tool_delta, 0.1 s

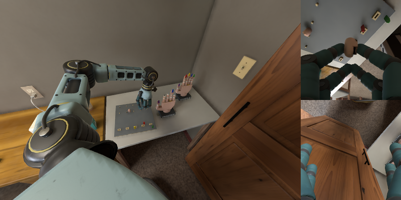R 364 48 67, 0 100 0, -78 0 63, 112, tips 19 -66 131, 19 66 131, -19 66 131, -19 -66 131. L -52 492 420, -23 95 -20, 66 0 -75, 12, tips 19 14 130, 19 -15 131, -19 -4 131, -19 5 130. Base. Head 39 46. Camera 652, 0 72 70, 100 0 0

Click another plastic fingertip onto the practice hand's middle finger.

R500500500500500500500 L531516446505500515488t500478489i500534478m500533475r500468476 B500500500 E499500
